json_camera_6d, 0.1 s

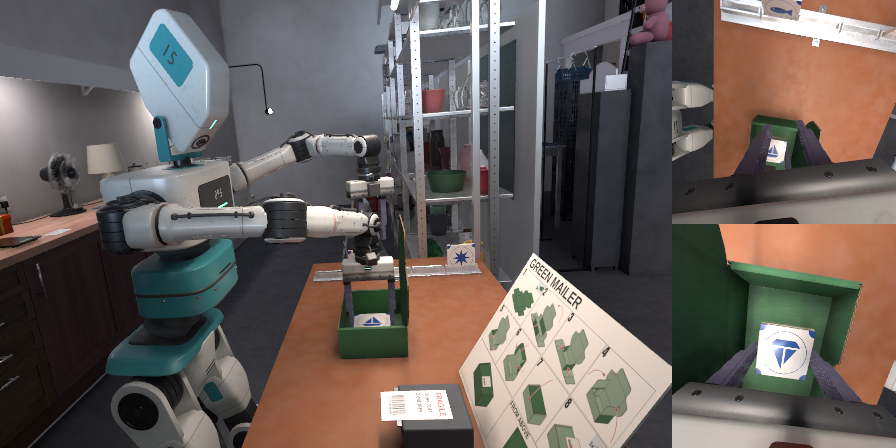R 94 252 1130, 9 97 23, -99 7 10, 94. L 108 36 1250, 8 98 20, 97 -13 20, 47. Base. Camera 552, -8 -97 -23
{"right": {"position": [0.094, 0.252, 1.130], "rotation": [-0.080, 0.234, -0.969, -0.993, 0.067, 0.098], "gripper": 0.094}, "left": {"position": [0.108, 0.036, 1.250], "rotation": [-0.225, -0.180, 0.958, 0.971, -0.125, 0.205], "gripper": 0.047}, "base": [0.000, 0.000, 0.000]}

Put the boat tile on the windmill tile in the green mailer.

{"right": {"position": [0.094, 0.253, 1.130], "rotation": [-0.081, 0.235, -0.969, -0.993, 0.060, 0.098], "gripper": 0.085}, "left": {"position": [0.116, 0.032, 1.254], "rotation": [-0.095, -0.279, 0.955, 0.990, -0.129, 0.061], "gripper": 0.047}, "base": [0.000, 0.000, 0.000]}
